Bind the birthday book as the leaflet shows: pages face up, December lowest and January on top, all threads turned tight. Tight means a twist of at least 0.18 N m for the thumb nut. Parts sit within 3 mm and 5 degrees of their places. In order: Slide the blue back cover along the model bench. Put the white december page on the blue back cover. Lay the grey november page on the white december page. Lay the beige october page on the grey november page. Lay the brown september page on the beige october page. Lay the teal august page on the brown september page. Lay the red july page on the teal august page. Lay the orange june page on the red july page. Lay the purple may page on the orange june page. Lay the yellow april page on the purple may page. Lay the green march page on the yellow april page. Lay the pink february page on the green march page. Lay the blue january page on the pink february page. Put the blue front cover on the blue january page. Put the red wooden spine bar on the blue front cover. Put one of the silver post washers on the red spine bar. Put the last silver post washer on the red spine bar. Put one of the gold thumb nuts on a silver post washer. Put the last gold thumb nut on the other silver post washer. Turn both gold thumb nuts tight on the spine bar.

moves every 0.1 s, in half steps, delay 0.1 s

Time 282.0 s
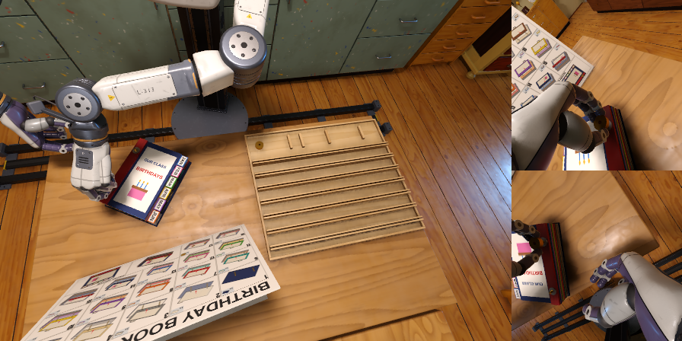C566 R396638332587543525470585458036t515522625i524573626m506572625r490540567l479539560e330601408 L418643301500600500515500599017t516470624i524437626m506439625r490457556l478458551e500591356

L500510502
L500510500
L500510500
L500498500
hold
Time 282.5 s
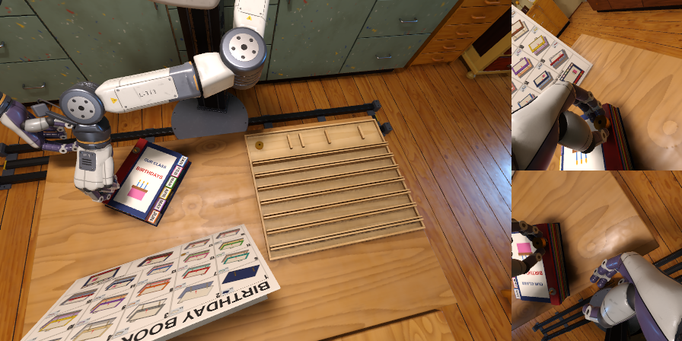C566 R396638332587543525470585458036t515522625i524573626m506572625r490540567l479539560e330601408 L418645301500600500515500599017t516469624i524436626m506439625r490457556l478458551e500592356

hold
hold
Lt501486496m501505498
hold
hold
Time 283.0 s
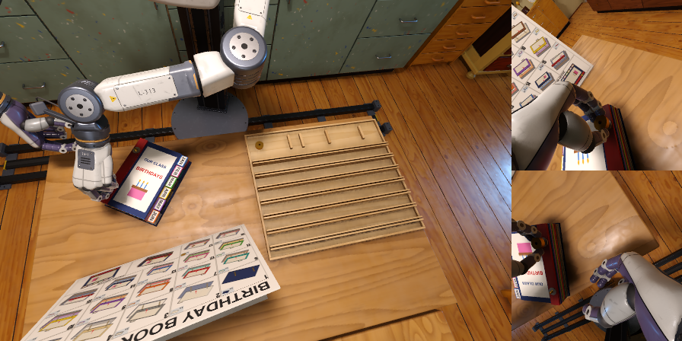C566 R396638332587543525470585457036t515522625i524573626m506572625r490540567l479539560e330601408 L418644301500600500515500599017t516470624i524437626m506439625r490457556l478458551e500592356

L502502498
hold
L502500500
L502500502
L500500504
